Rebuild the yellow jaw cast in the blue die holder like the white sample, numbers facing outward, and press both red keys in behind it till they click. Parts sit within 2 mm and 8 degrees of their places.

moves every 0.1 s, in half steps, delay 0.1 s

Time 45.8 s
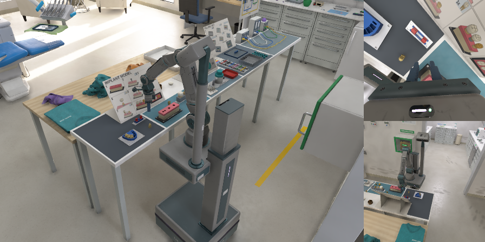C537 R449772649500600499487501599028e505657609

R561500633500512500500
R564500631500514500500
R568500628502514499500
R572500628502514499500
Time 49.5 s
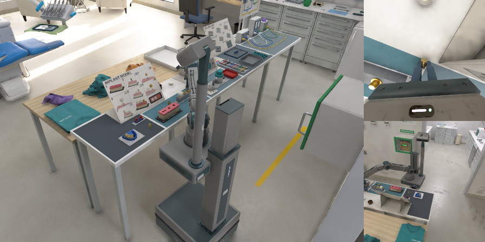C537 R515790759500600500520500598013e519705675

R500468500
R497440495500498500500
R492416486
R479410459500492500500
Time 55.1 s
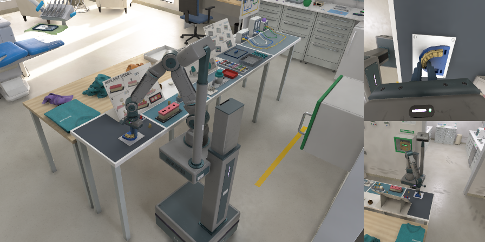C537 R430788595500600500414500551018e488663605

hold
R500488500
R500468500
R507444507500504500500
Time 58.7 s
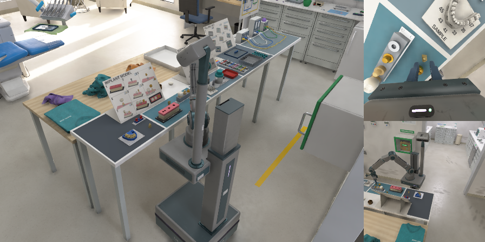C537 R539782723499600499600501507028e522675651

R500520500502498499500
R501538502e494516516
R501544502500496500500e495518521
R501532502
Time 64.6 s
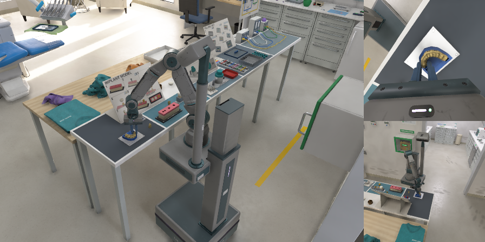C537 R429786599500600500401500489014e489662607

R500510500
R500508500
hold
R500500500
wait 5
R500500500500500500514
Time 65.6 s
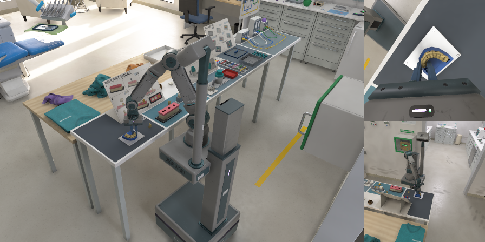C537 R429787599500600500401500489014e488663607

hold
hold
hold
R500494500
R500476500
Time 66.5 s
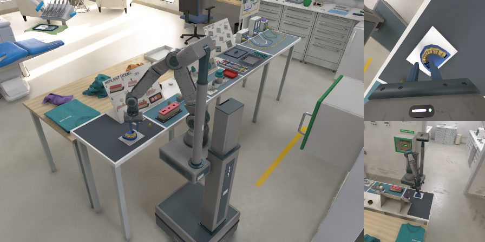C537 R430779600500600500400500491028e494660605

R559470605499544498500
R566488620499550498500
R566498622500550500500
R566500622500552500500
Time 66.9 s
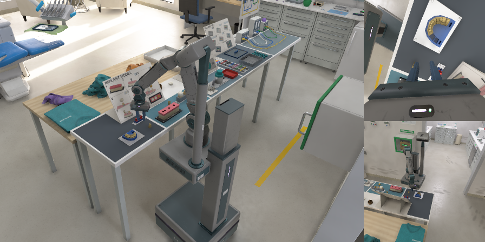C537 R440772620500600499402500518028e506656604

R568500621500552500500
R566500622500552500500
R566500622502550499500
R566500622502550499500
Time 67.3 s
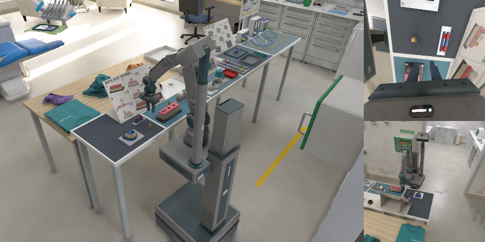C537 R453772645499600499415500552028e510656608

R566500622502550499500
R566500622500552500500
R566502622500552500500
R565506621502550499500
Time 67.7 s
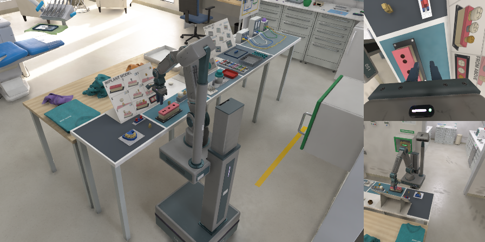C537 R466772670500600499438500579028e511658617

R559516610502544499500
R543534580502534499500
R526546548500520500500
R511540519500508500500
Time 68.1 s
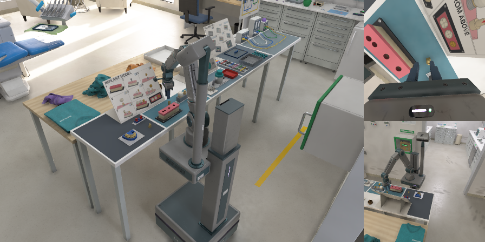C537 R478775692500600499466501594028e510663629

R503528505
R499514498502500499500
R499506498
hold
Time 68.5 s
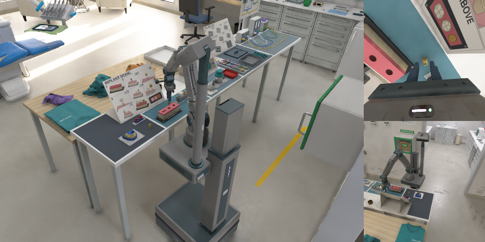C537 R479782694500600499469501595028e509665634

hold
R500518500
R498538501500502500500
R498542501
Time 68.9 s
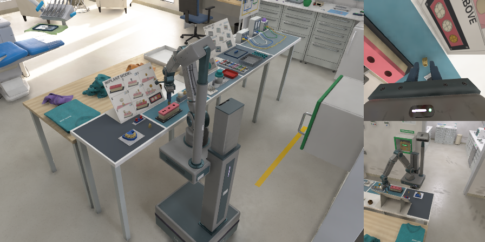C537 R479784694500600499469501595028e508666635

R498532501
R500516500
hold
hold
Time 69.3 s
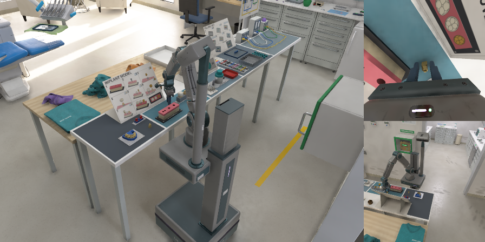C537 R479790694500600499470501595028e506668638

hold
R500500500500500500472
hold
hold
hold
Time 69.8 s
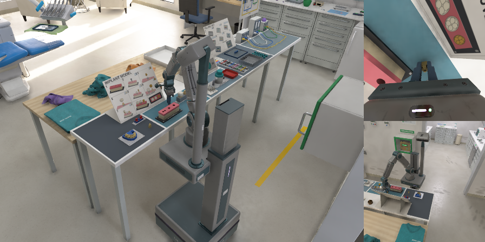C537 R479790694500600499470501595014e506668638

R500488500
R500468500
R498440497500502500500
R495418489500504500500
R479414463500516500500
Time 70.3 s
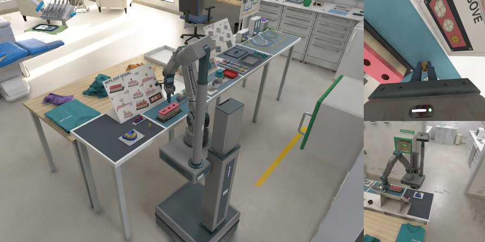C537 R479784694500600499471501596014e508666635

R457426428500532500500
R438450397500544500500
R429476381500550500500
R429494377497554500500
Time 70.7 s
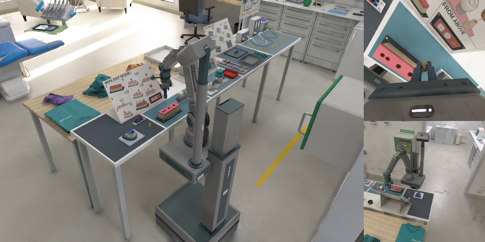C537 R471769681500600500490500599014e510659620

R427500378497554500500
R426500376498554501500
R426500376500554500500
R429500377500556500500
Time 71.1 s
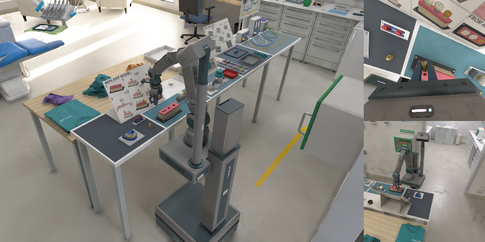C537 R457768656500600500527500596014e509656608

R427500378498556501500
R427500378498556501500
R427500378498554501500
R428510379500554500500
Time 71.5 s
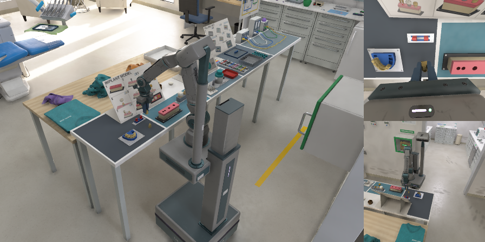C537 R443768631500600500561500579014e506656602

R430524383500552500500
R442542404498544501500
R463560440498528501500
R484562474498514501500
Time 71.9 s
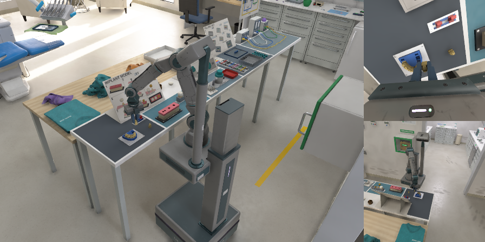C537 R429773607501600500585499553014e497658598

R495548493
R500526500
R501510502
hold
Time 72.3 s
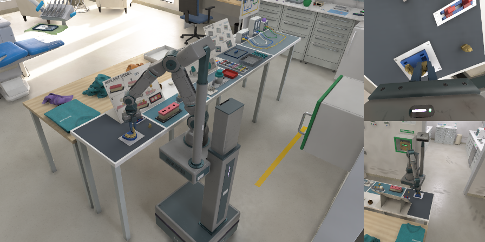C537 R427782603500600500588500548014e489661599

hold
hold
R502500499
R504504495
R504506492
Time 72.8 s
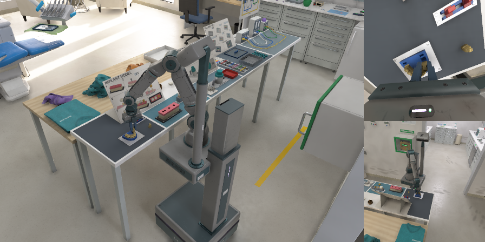C537 R427783603500600500588500548014e489661599

R504508495
R502508496
R502508499
R500508500
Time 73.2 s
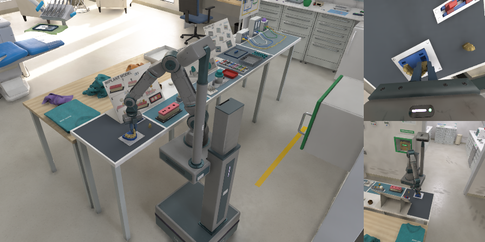C537 R428785602500600500588500548014e488661599

R500506500
R500504500
R500506500
R500508500
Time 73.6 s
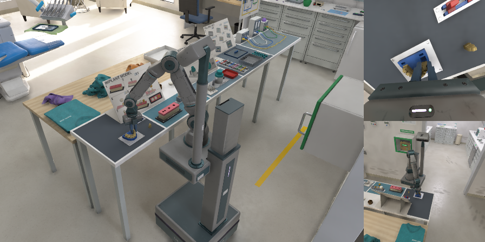C537 R428786602500600500588500548014e487662599

R500510500
R500508500
hold
R500502500
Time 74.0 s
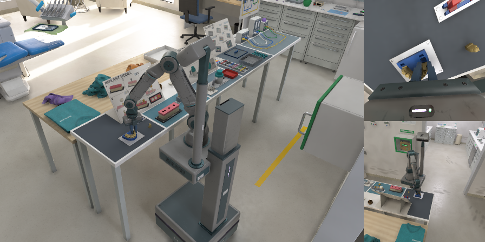C537 R428788602500600500588500548014e486662599

hold
hold
R500502500500500500514
hold
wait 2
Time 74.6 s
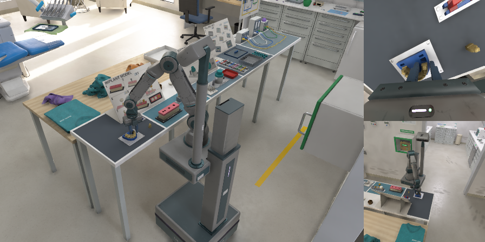C537 R428788602500600500588500548028e486663600

R500492500
R500476500
R504456502
R511438509500494500500
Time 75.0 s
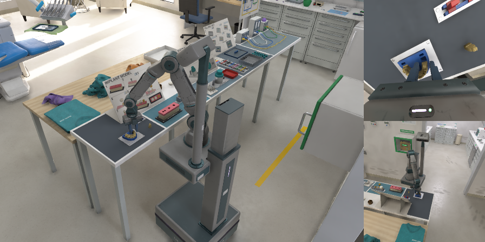C537 R428785602500600500588500548028e487662599

R524432524500486500500
R551446552500470500500
R575468577500456500500
R586492589500448500500
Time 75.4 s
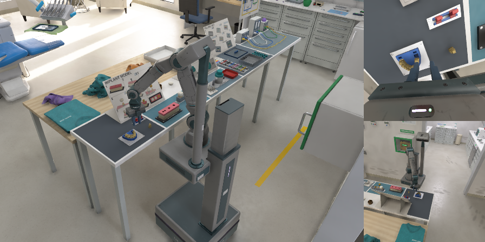C537 R435773610500600500580500561028e499657598

R581512580499452498500
R557534558500466497500
R533546533502482499500
R511542512502492499500
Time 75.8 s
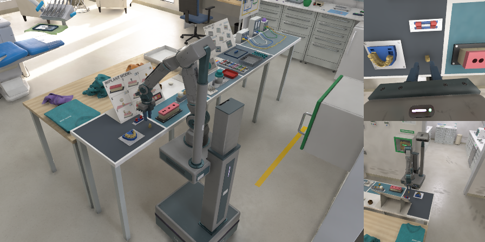C537 R449777624500600499559500581028e507655601

R502528503
hold
hold
hold
